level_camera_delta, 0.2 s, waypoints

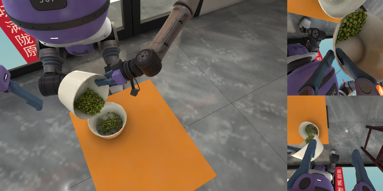R -306 385 213, 0 100 0, -98 0 -21, 100. L -156 547 421, -84 53 6, -22 -24 -95, 5. Camera 1159, 1 84 55, 100 -1 0

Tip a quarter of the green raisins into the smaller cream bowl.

R500500500 L501497500493500490495
